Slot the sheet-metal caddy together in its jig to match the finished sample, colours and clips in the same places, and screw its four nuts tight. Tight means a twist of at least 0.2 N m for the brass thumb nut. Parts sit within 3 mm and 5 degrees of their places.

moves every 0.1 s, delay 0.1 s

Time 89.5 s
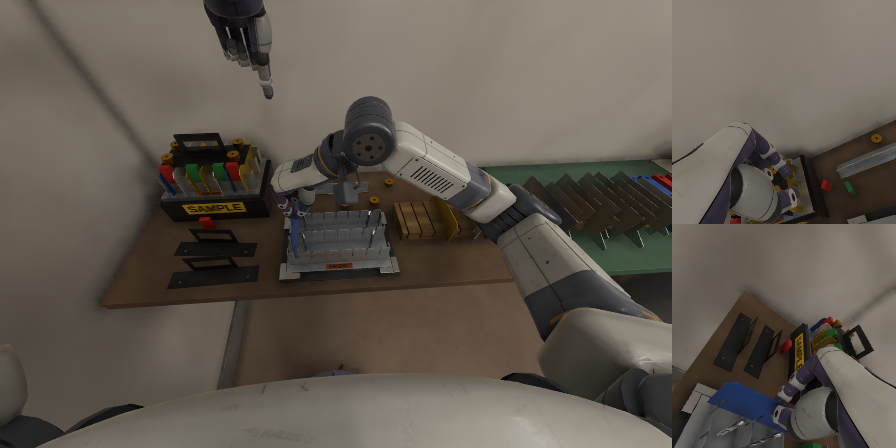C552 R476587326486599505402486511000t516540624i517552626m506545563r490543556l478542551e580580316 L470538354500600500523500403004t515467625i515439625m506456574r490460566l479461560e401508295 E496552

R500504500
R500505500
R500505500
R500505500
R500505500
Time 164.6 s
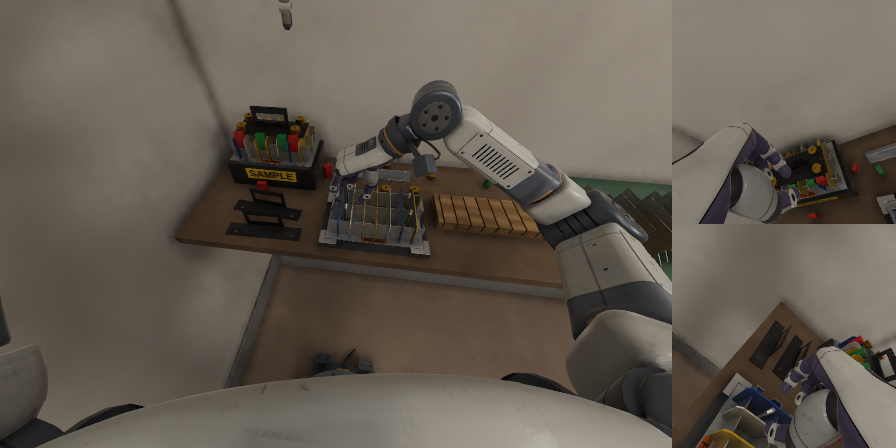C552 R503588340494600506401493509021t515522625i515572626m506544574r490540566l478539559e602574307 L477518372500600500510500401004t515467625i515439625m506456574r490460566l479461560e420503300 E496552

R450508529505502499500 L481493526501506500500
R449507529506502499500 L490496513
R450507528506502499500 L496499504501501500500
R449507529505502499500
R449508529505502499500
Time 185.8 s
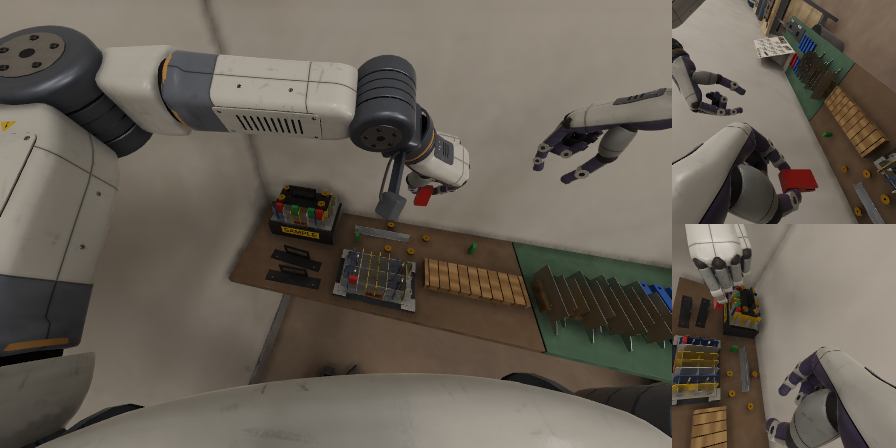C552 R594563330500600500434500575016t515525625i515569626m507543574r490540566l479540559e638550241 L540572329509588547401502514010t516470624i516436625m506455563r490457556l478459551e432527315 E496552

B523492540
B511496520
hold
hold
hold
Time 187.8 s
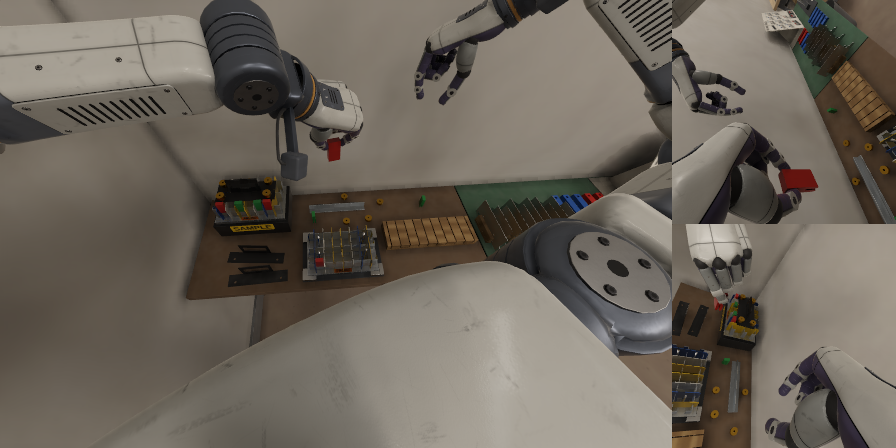C559 R539561365500600500407500536016t515525625i515569626m507543574r490540566l479540559e617547310 L492570339486588545406502467010t516470624i516436625m506455563r490457556l478459551e400524277 E469559

hold
hold
hold
hold
hold
hold
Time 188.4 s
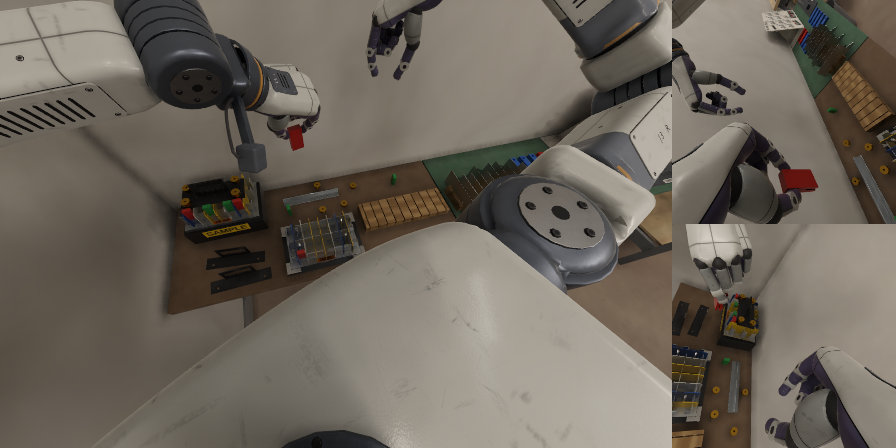C561 R523560370500600500403500525016t515525625i515569626m507543574r490540566l479540559e607547324 L479570338481588543410502456010t516470624i516436625m506455563r490457556l478459551e396524265 E462561

L503507499
L506516497500501500500
L510529495499502500500
L513538494499503500500
L516546492499504500500
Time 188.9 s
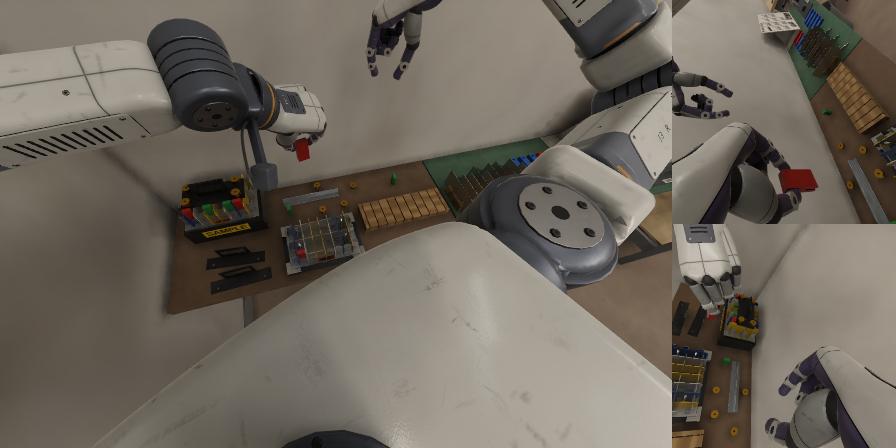C561 R523560370500600500403500525016t515525625i515569626m507543574r490540566l479540559e607547324 L482578337482588543409502458010t516470624i516436625m506455563r490457556l478459551e397527267 E462561

L518549491500504500500e507526512
L518551491499504500500
L519552491499504500500
L518552491499504500500
L518551491499504500500
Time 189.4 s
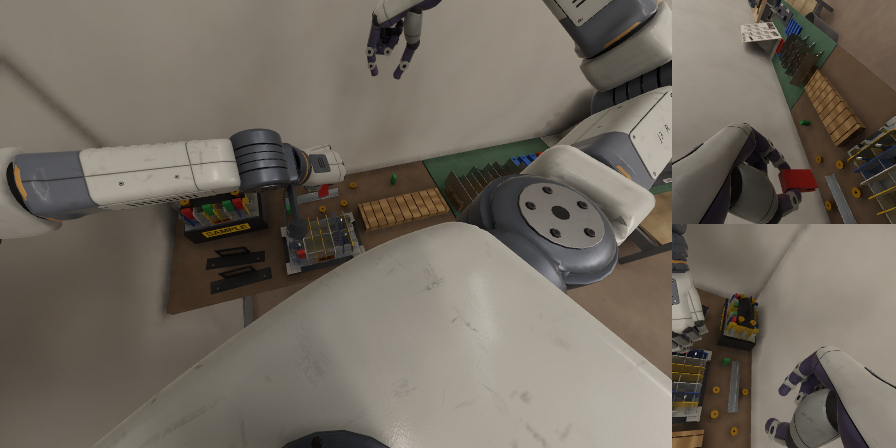C561 R523560370500600500403500525016t515525625i515569626m507543574r490540566l479540559e607547324 L491605332485589543407501464010t516470624i516436625m506455563r490457556l478459551e401542273 E462561

L518551491499504500500e512546506
L518550491500504500500e510560499
L518552491500504500500e511573491
L518551491499504500500e515574485
L518550491499504500500e518570480
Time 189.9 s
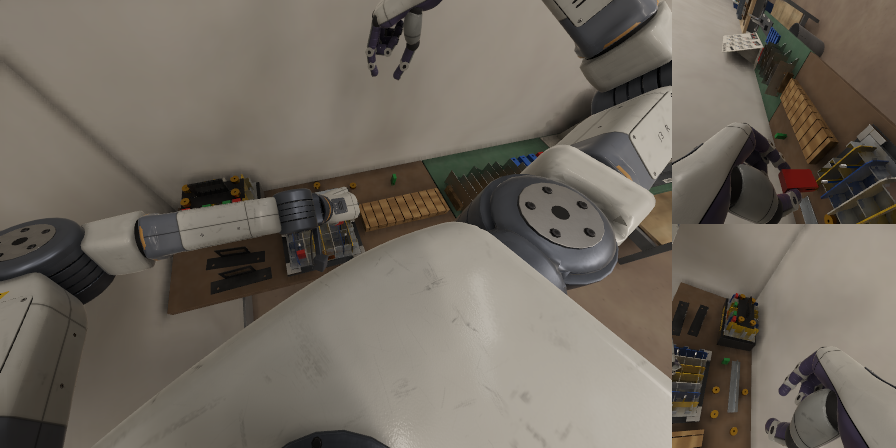C561 R523560370500600500403500525016t515525625i515569626m507543574r490540566l479540559e607547324 L501632328488590542404500471010t516470624i516436625m506455563r490457556l478459551e407570274 E462561

L516546492500503500500e519562477
L512538494500503500500e517548478
L508528496e513533483
L503515498e507517490
L501505499e502506496
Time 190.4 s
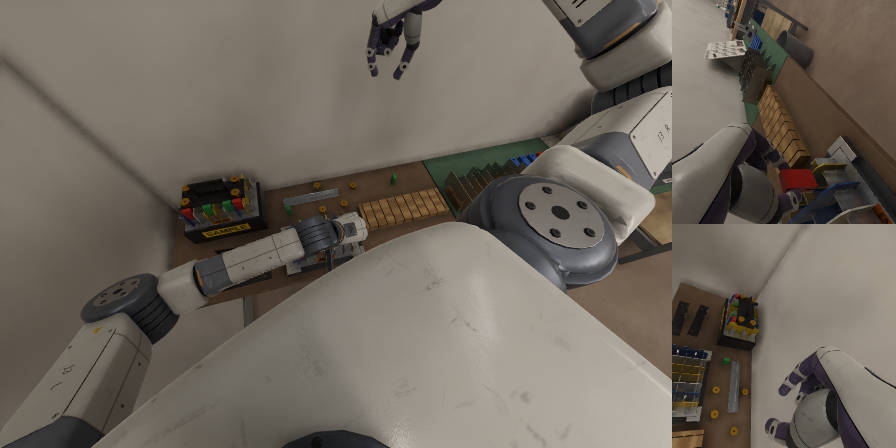C561 R523560370500600500403500525016t515525625i515569626m507543574r490540566l479540559e607547324 L508652324490590542403500476010t516470624i516436625m506455563r490457556l478459551e415599264 E462561

hold
hold
L500500500
L499501499501502500500e499502498
L498502499501503500500e498505494
L498503499e500508493
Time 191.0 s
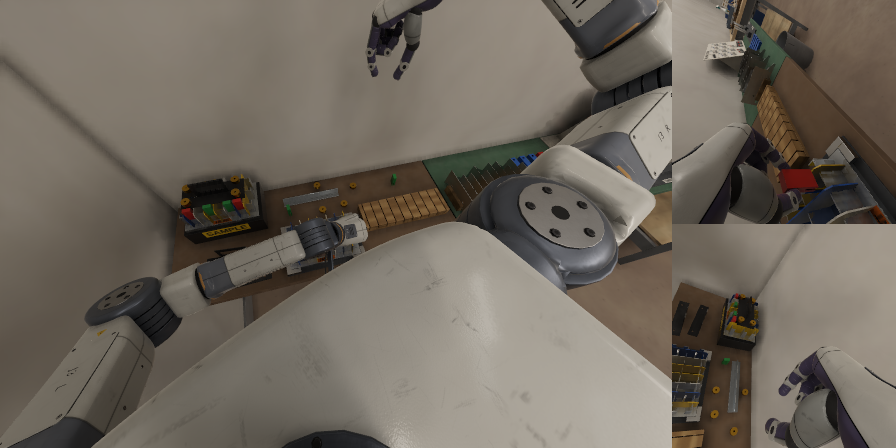C561 R523561370500600500403500525016t515525625i515569626m507543574r490540566l479540559e607547324 L508652324490590543403500477010t516470624i516436625m506455563r490457556l478459551e416601263 E462561

L499505500e502509493
L500506500
L501506500
L501506500
L500505500
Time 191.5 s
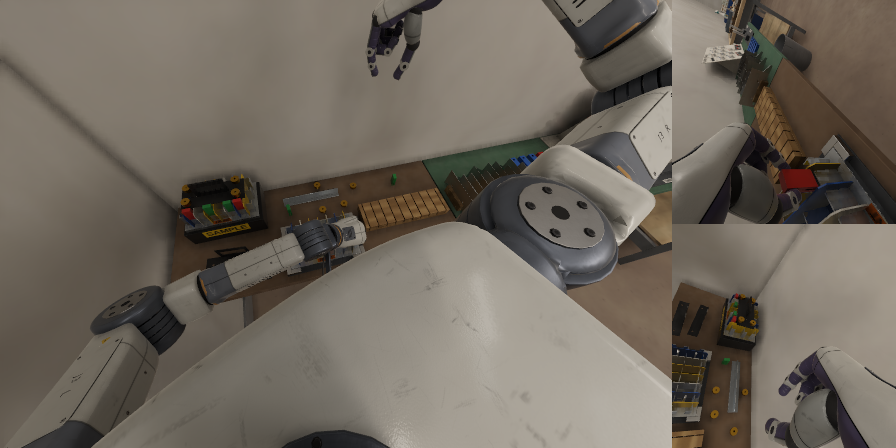C561 R523560370500600500403500525016t515525625i515569626m507543574r490540566l479540559e607547324 L507655324491590543402500478010t516470624i516436625m506455563r490457556l478459551e416604260 E462561

L500505500
L500505500
L500505500
L500506500
L500506500
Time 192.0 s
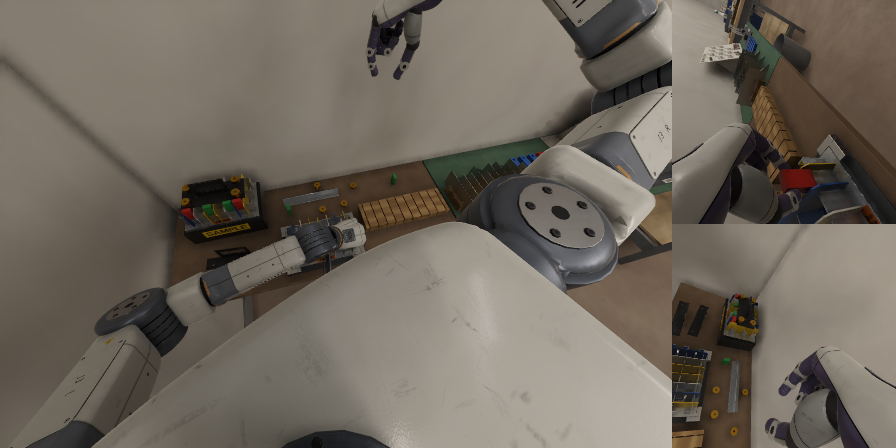C561 R523560370500600500403500525016t515525625i515569626m507543574r490540566l479540559e607547324 L507657324491590543402501479010t516470624i516436625m506455563r490457556l478459551e417605259 E462561

L500506500
L500505500
L500505500
L500506500
L500506500t500489497i501511497e503507494
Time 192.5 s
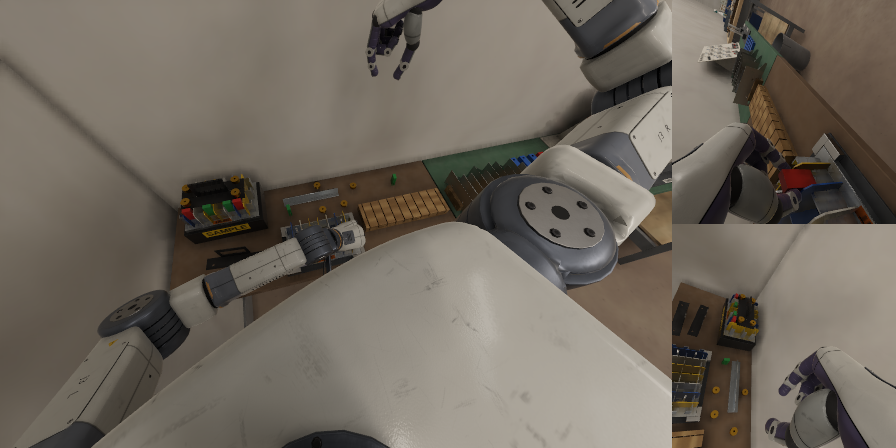C561 R523560370500600500403500525016t515525625i515569626m507543574r490540566l479540559e607547324 L507660324491590543402501478010t516470624i516436625m506455563r490457556l478459551e418606259 E462561

Le503507494
L499500500e498497502
hold
L500500501
hold
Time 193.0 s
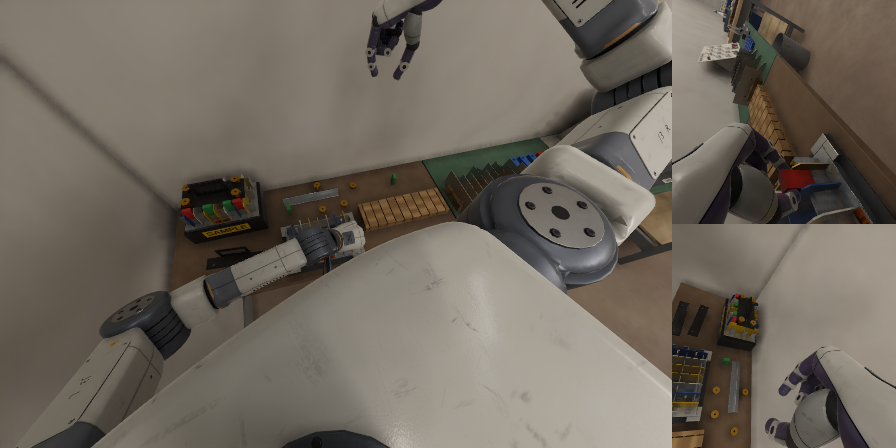C561 R523560370500600500403500525016t515525625i515569626m507543574r490540566l479540559e607547324 L507661324491590543402501479009t515470624i515436625m506455563r490457556l478459551e418606259 E462561

hold
hold
Lt501494499i501506499
Lt500499500i500501500
Lt500502500i500498500
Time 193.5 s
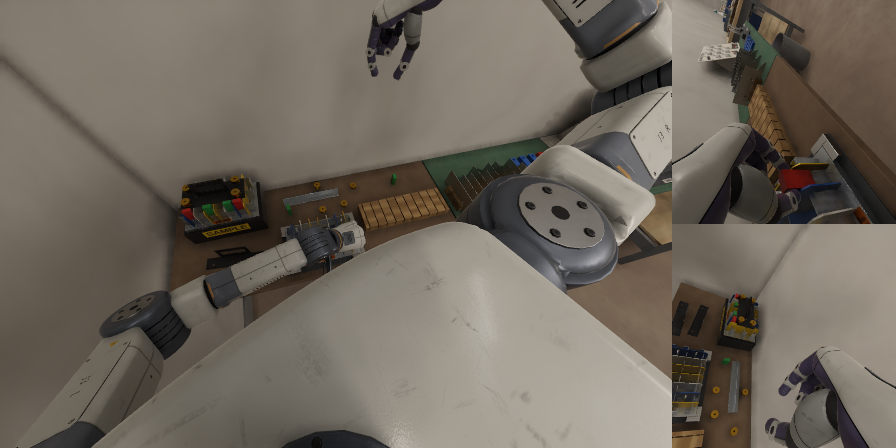C561 R523560370500600500403500525016t515525625i515569626m507543574r490540566l479540559e607547324 L507661324491590543402500478010t515470624i515435625m506455563r490457556l478459551e418606259 E462561

Lt500503500i500497500
hold
hold
hold
hold
